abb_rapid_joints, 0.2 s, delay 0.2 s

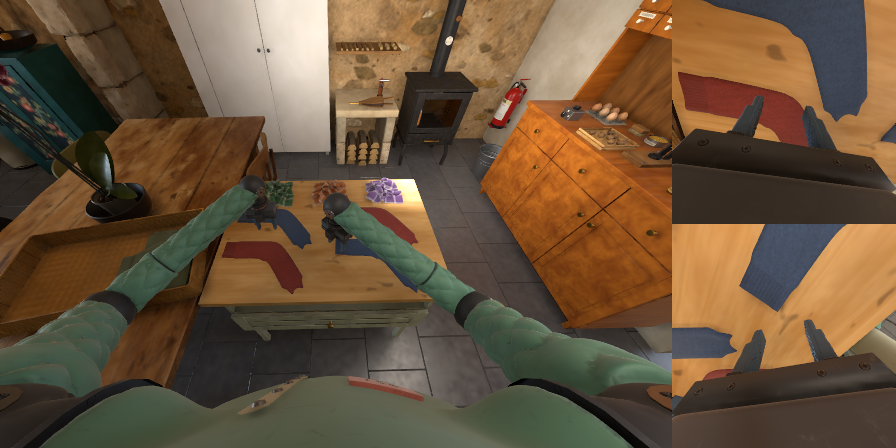R joints 30 19 -50 105 36 -108 98, 647 -3 875, 0 -1 -100, -68 -74 1, 55. L joints 30 39 -40 99 48 -98 38, 738 285 873, -1 -1 -100, 1 -100 1, 55. Torso joints 855. Base. Head 0 50. Camera 141 3 1609, 64 0 -77, 0 -100 0
T_ROB_R: MoveAbsJ [29.6,18.9,-50.2,104.9,35.5,-108.0,98.0], vmax, fine, tool0;
T_ROB_R: g_MoveTo 55.0;
T_ROB_L: MoveAbsJ [30.5,38.6,-40.4,98.8,48.4,-97.9,37.5], vmax, fine, tool0;
T_ROB_L: g_MoveTo 55.0;
Set_torso [855.3];
Set_base [0.0,0.0,0.0];
Set_head [-0.1,49.9];

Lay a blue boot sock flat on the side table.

T_ROB_R: MoveAbsJ [32.6,10.2,-50.9,94.6,31.6,-106.3,104.3], vmax, fine, tool0;
T_ROB_R: g_MoveTo 52.0;
T_ROB_L: MoveAbsJ [34.4,38.6,-39.6,88.4,49.2,-94.8,29.3], vmax, fine, tool0;
T_ROB_L: g_MoveTo 52.0;
Set_base [-0.1,0.0,0.0];
